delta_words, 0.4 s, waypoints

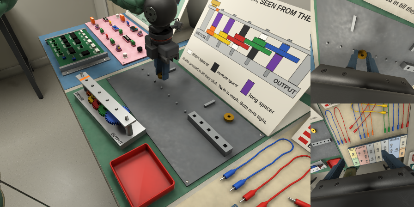R 226 202 84, 0 100 0, 51 0 -86, 110. L 3 436 589, 0 100 0, 59 0 -81, 25. Camera 485, -3 70 72, 100 4 0

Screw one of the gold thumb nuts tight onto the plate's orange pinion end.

R right 0 tipaway 0 L left 88 up 32 near 10 ccw 27 close 25
